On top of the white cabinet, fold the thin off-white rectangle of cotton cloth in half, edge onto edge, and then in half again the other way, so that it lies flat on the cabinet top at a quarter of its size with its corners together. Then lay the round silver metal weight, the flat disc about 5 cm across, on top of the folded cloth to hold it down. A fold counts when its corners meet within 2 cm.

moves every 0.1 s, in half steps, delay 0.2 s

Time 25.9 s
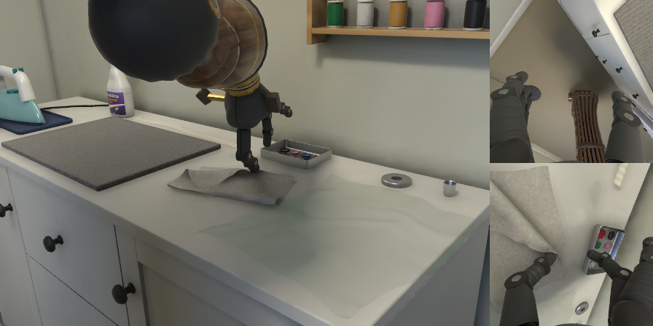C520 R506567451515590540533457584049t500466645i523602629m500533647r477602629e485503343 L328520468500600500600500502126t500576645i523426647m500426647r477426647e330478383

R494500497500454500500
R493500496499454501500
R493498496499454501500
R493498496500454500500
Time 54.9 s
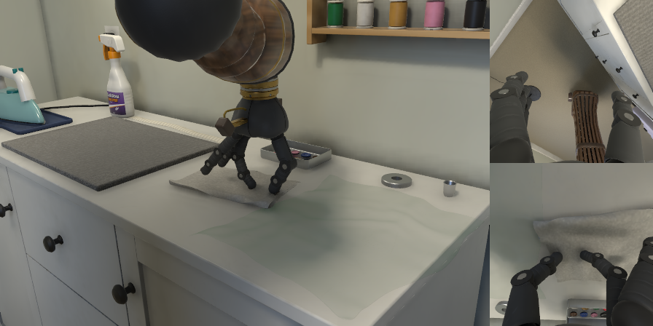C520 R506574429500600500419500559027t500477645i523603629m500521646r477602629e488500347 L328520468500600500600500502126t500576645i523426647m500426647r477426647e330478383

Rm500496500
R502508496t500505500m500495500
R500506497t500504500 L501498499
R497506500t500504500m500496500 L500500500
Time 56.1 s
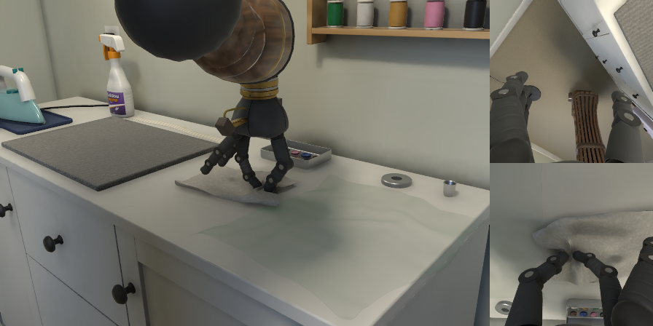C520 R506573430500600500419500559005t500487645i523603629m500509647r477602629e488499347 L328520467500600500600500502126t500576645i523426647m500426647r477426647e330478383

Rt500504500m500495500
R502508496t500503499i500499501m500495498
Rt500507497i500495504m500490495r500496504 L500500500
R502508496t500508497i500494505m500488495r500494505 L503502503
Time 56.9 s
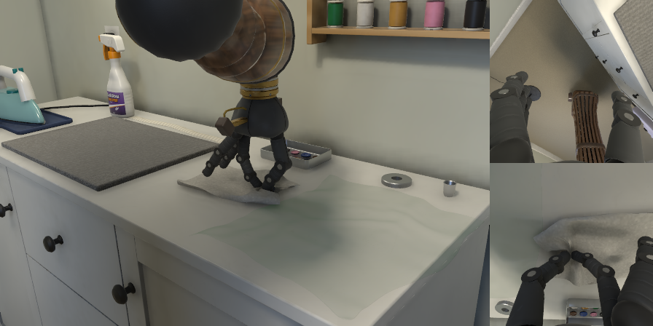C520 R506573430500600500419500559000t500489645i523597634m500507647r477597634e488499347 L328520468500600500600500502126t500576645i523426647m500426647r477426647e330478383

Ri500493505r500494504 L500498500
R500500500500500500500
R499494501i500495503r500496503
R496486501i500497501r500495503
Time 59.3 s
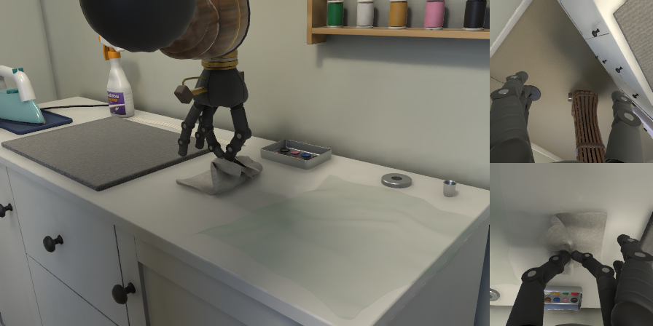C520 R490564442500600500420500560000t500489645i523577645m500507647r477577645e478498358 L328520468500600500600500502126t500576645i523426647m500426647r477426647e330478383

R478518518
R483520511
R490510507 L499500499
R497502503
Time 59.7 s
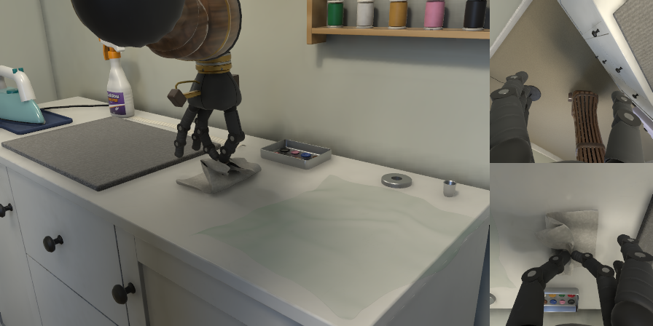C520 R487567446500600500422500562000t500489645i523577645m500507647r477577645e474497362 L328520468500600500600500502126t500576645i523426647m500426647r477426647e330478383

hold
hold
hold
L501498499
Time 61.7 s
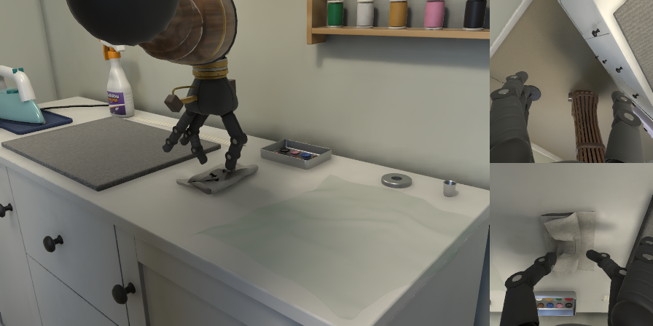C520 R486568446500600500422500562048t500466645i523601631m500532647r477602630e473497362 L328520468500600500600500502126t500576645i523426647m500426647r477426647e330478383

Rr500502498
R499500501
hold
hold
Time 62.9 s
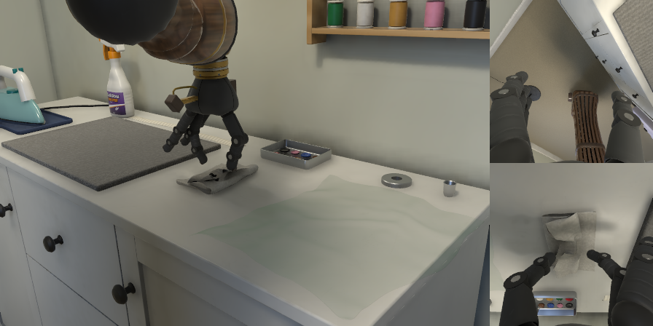C520 R486568446500600500422500562049t500465645i523601631m500533647r477601631e473497361 L328520468500600500600500502126t500576645i523426647m500426647r477426647e330478383

hold
hold
R505496490507500510500
R509492480515500519500 L503500500
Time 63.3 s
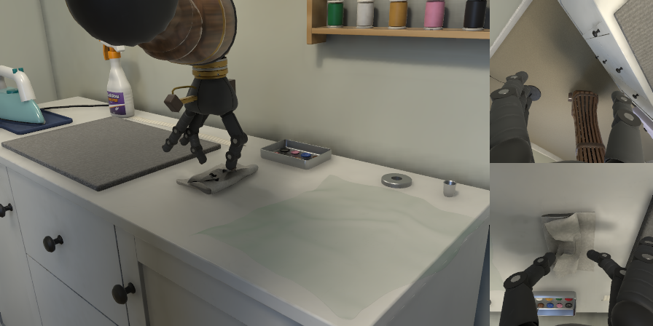C520 R486568446500600500422500562049t500465645i523601631m500533647r477601631e473497362 L328520468500600500600500502126t500576645i523426647m500426647r477426647e330478383

R515488472522500526500
R515486466526500533500
R512488466526500536500
R507490466525500532500
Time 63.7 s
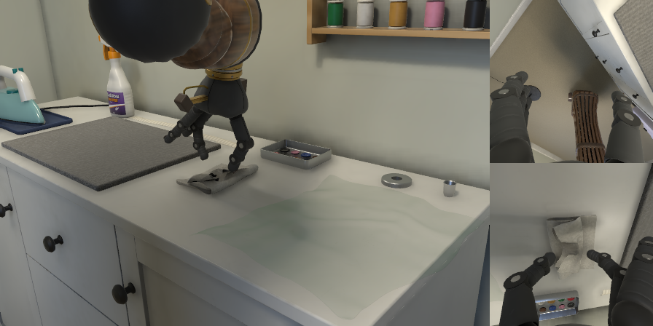C520 R488566442485598513423480561049t500465645i523601631m500533647r477601631e481500352 L328520468500600500600500502126t500576645i523426647m500426647r477426647e330478383

R491496464515500519500
R475502465
R472504482 L501500501
R474504502
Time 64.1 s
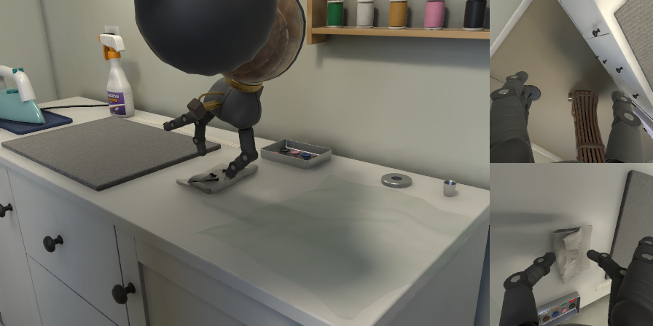C520 R486564434468591526429458556049t500465645i523601631m500533647r477601631e493501336 L328520467500600500600500502126t500576645i523426647m500426647r477426647e330478383

R477504516
R477502519
R477500519
R475498521
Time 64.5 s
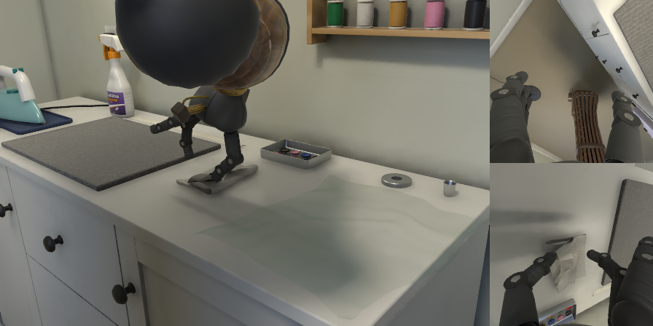C520 R480565436468591526429458557049t500465645i523601631m500533647r477601631e489503336 L328520468500600500600500502126t500576645i523426647m500426647r477426647e330478383

R480498519
R478496523501500501500
R481498526 L499498499
R479500528 L499500501
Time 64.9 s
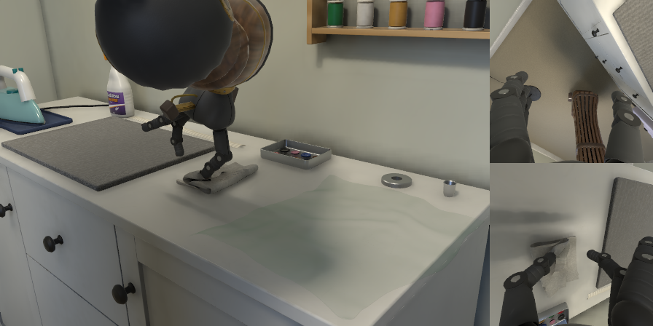C520 R476565440467591526429458557049t500465645i523601631m500533647r477601631e485504341 L328520467500600500600500502126t500576645i523426647m500426647r477426647e330478383

R481498526
R482496525
R482498522
R485498519
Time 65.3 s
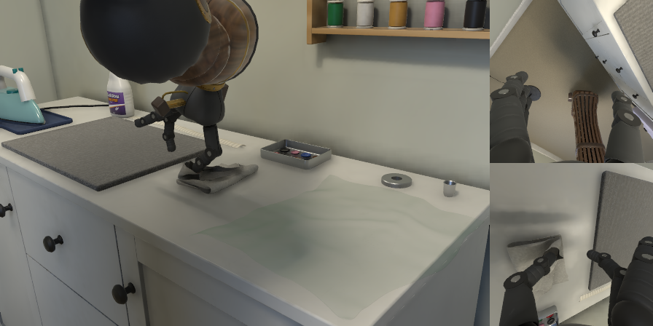C520 R472565446467591526429458556049t500465645i523601631m500533647r477601631e481503345 L328520468500600500600500502126t500576645i523426647m500426647r477426647e330478383

R491500511
R498498504
hold
hold
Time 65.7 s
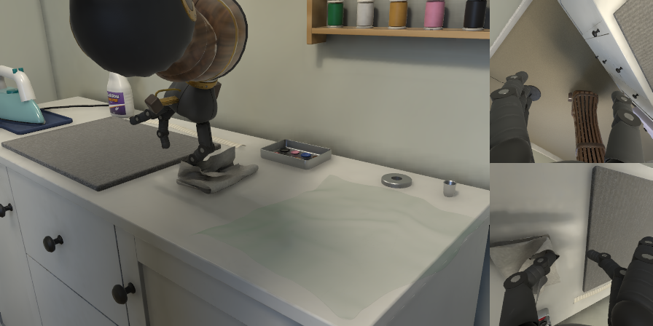C520 R469565450467591526429458557049t500465645i523601631m500533647r477601631e478503350 L328520468500600500600500502126t500576645i523426647m500426647r477426647e330478383

hold
hold
hold
hold
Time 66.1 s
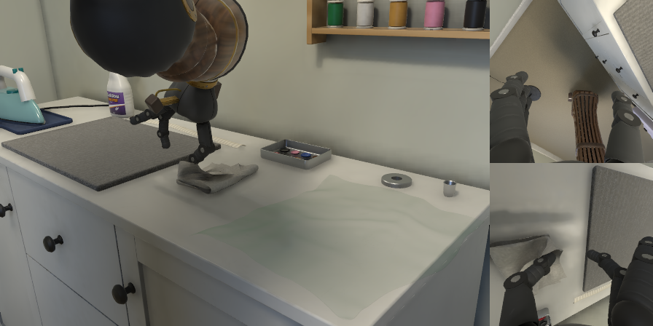C520 R469565450467591526429458557049t500465645i523601631m500533647r477601631e478503350 L328520468500600500600500502126t500576645i523426647m500426647r477426647e330478383

R501500499 L500498500
hold
R501500499 L500498497
R503500500 L501500501
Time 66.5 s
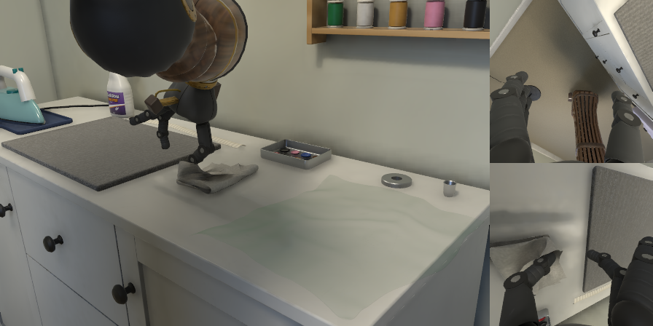C520 R469565449467591526429458556049t500465645i523601631m500533647r477601631e478503350 L328520468500600500600500502126t500576645i523426647m500426647r477426647e330478383

L503500503
hold
hold
R507498493500510500500
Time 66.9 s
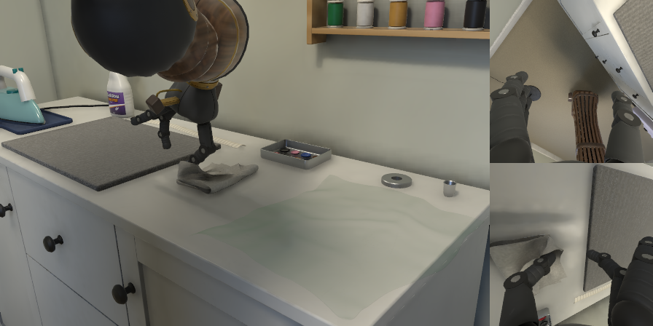C520 R470565450467591526429458557049t500465645i523601631m500533647r477601631e478503350 L328520468500600500600500502126t500576645i523426647m500426647r477426647e330478383

R516498488500522500500
R526498484500532500500
R530498482500540500500
R530498482500544500500
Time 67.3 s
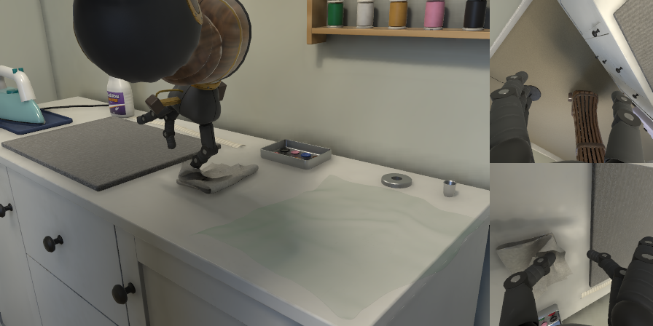C520 R473565448471591531439458567049t500465645i523601631m500533647r477601631e480504345 L328520468500600500600500502126t500576645i523426647m500426647r477426647e330478383

R526500484500544500500
R522502488500542500500
R520502489501542499500
R519504491501542499500
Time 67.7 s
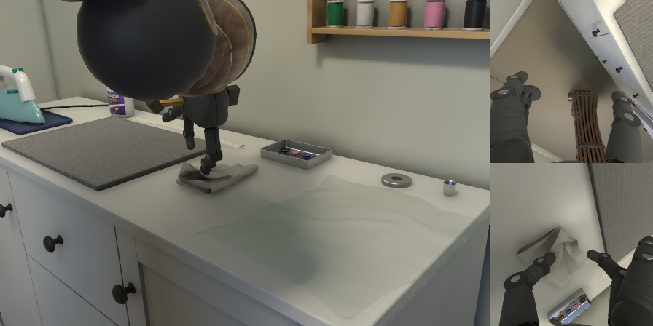C520 R479565444482591538461458582049t500465645i523601631m500533647r477601631e482505338 L328520468500600500600500502126t500576645i523426647m500426647r477426647e330478383

R514504495500540500500 L500500500
R510506502500528500500
R505506511500514500500
R502506520500506500500
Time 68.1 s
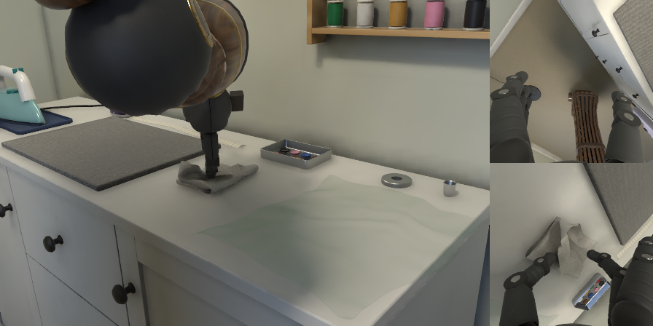C520 R483566443495591542488458590049t500465645i523601631m500533647r477601631e481507333 L328520468500600500600500502126t500576645i523426647m500426647r477426647e330478383

R499506525
R501506524
R504502521 L501498499
R508500520
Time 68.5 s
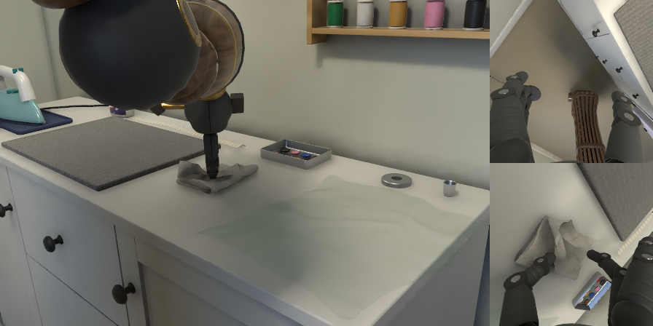C520 R484568448496591542491458590049t500465645i523601631m500533647r477601631e479507339 L328520468500600500600500502126t500576645i523426647m500426647r477426647e330478383

R511498523
R512498524
R512498524 L501500501
R512496527
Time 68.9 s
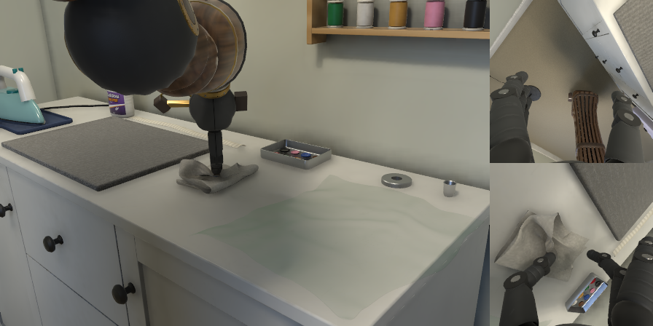C520 R486568453496591542491458590049t500465645i523601631m500533647r477601631e479505345 L328520468500600500600500502126t500576645i523426647m500426647r477426647e330478383

R509496527
R501494527
R495494527
R491494525
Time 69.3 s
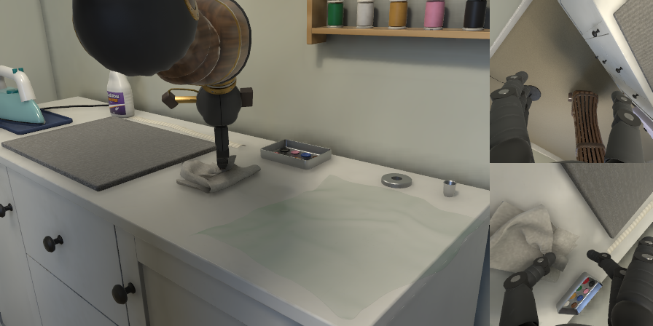C520 R488567460496591542491458590049t500465645i523601631m500533647r477601631e478502351 L328520468500600500600500502126t500576645i523426647m500426647r477426647e330478384

R487494524 L497500497
R484494524 L500498497
R485496522
R487496524
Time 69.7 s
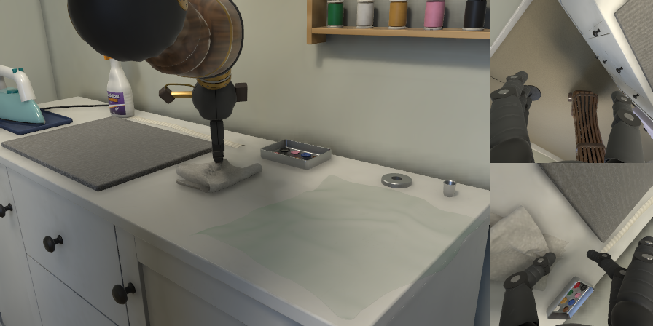C520 R484566465496591542491458590049t500465645i523601631m500533647r477601631e475500357 L328520467500600500600500502126t500576645i523426647m500426647r477426647e330478383

R487498521
R491498511
hold
L500498497
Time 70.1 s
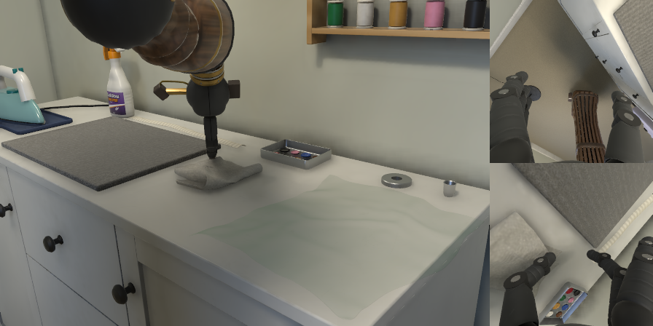C520 R482566470496591542491458590049t500465645i523601631m500533647r477601631e472498362 L328520468500600500600500502126t500576645i523426647m500426647r477426647e330478383

hold
R499500501 L499500499
hold
hold
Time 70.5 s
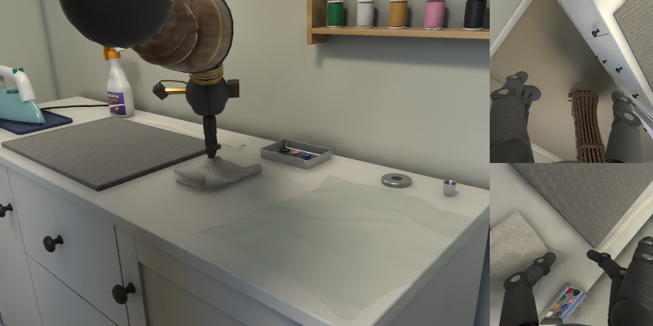C520 R482566469496591542491458590049t500465645i523601631m500533647r477601631e472498362 L328520468500600500600500502126t500576645i523426647m500426647r477426647e330478383

hold
hold
R502496496
R500498497 L499498499
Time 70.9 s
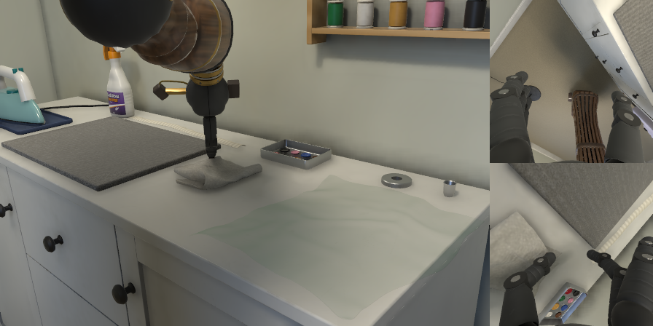C520 R482566470496591542491458590049t500465645i523601631m500533647r477601631e472498362 L328520468500600500600500502126t500576645i523426647m500426647r477426647e330478383

R497500500
hold
hold
hold
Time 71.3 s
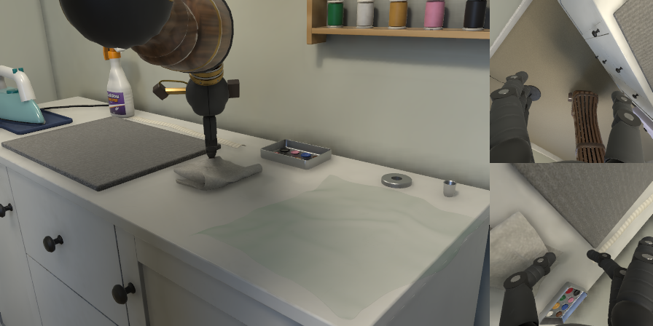C520 R482566469496591542491458590049t500465645i523601631m500533647r477601631e472498361 L328520468500600500600500502126t500576645i523426647m500426647r477426647e330478383

R500490497492506500500
R496484493484514498500
R488488487489526500500
R479496481494536500500
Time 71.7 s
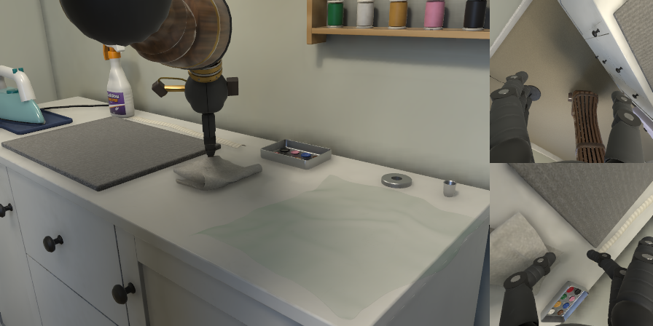C520 R482564469497592538494462592049t500465645i523601631m500533647r477601631e472497362 L328520468500600500600500502126t500576645i523426647m500426647r477426647e330478383

R475498477497542500500
R472500474500544500500
R474500475500540500500
R478502480500536500500 L500498500
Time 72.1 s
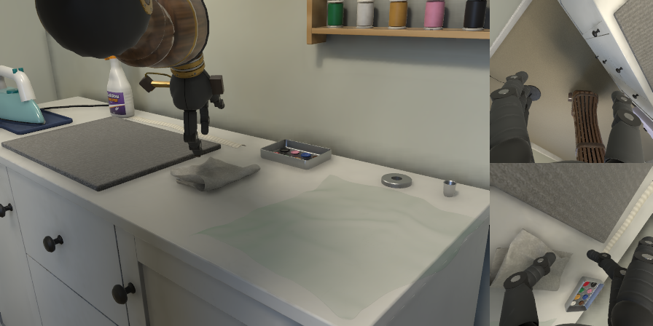C520 R476564464508594533524466591049t500465645i523601631m500533647r477601631e465501359 L328520468500600500600500502126t500576645i523426647m500426647r477426647e330478383

R483510485500522500500
R488518490 L501502504
R493512496
hold
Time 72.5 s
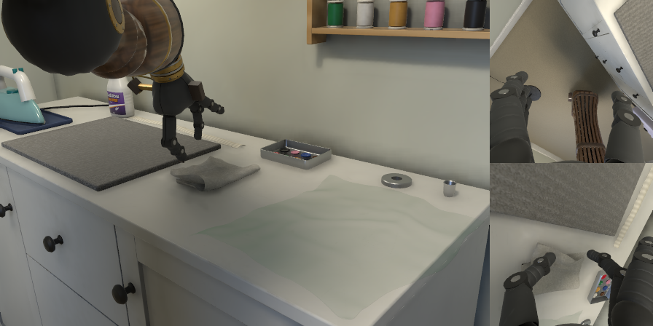C520 R472566461514594531539466585049t500465645i523601631m500533647r477601631e461503357 L328520468500600500600500502126t500576645i523426647m500426647r477426647e330478383

hold
hold
hold
hold
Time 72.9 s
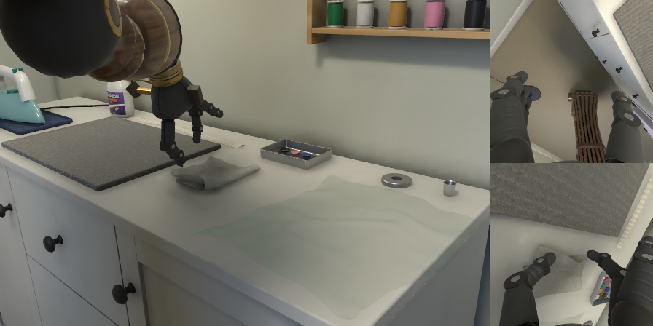C520 R472566460514594531539466586049t500465645i523601631m500533647r477601631e460503357 L328520468500600500600500502126t500576645i523426647m500426647r477426647e330478384

R499498499 L499498496
R499498499
R496502498
R493506498
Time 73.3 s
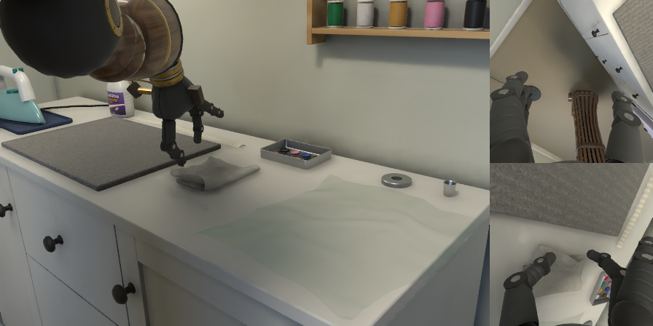C520 R472566460514594531539466586049t500465645i523601631m500533647r477601631e461503357 L328520468500600500600500502126t500576645i523426647m500426647r477426647e330478383

R492510497
R492510494
R494512494
R497514497
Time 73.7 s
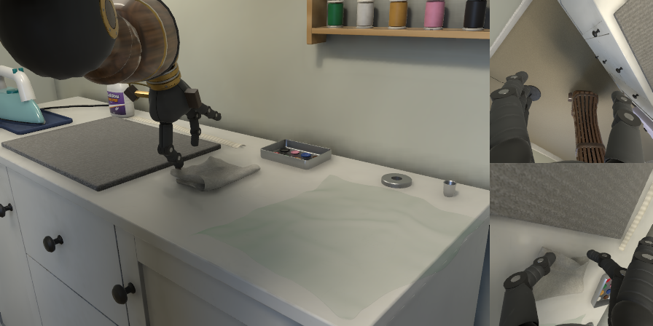C520 R471568460514594531538466586049t500465645i523601631m500533647r477601631e460504356 L328520468500600500600500502126t500576645i523426647m500426647r477426647e330478383

R501512499
R503508500
R503504503
R501504501
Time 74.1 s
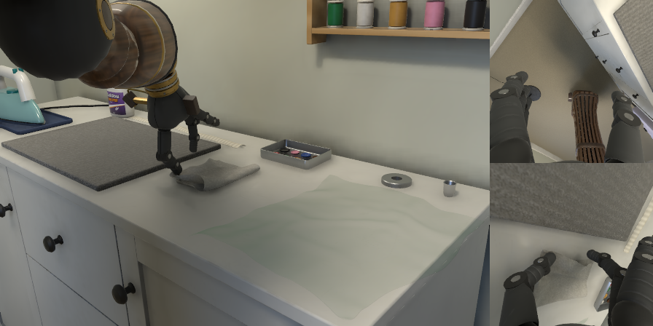C520 R470571459514594531538466586049t500466645i523601631m500533647r477601631e459504356 L328520468500600500600500502126t500576645i523426647m500426647r477426647e330478383

hold
R501504499
Rt500498501
hold
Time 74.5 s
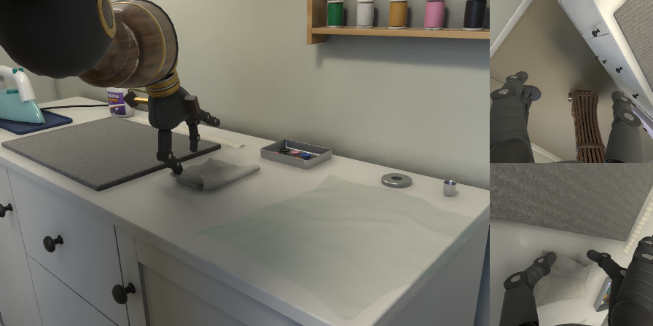C520 R471571460514594531539466586048t500466645i523601631m500533647r477601631e459503357 L328520468500600500600500502126t500576645i523426647m500426647r477426647e330478384

hold
R500504494 L500498500
R502504490t500496501 L503500503
R503506486 L503500503
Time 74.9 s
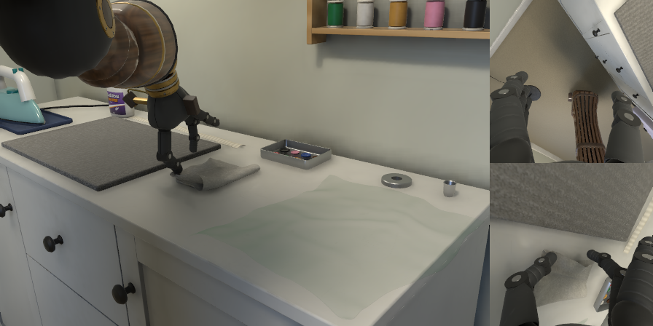C520 R470571459514594531538466586047t500467645i523601631m500533647r477601631e459504356 L328520467500600500600500502126t500576645i523426647m500426647r477426647e330478383

R503508483
R502508482t500495500
R501508480
R499510482t500493501 L500500500
